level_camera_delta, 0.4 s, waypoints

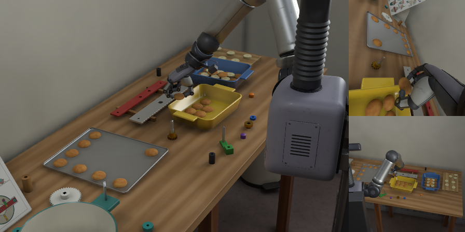R -8 730 1400, 0 100 0, -99 0 -14, 19, tips 13 17 90, 14 60 92, 6 37 57, -8 35 51. Base. Camera 822, -1 49 87, 100 3 0

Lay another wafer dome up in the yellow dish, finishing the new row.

R590503572500499500497t501502500i501496499m500500500r500500499
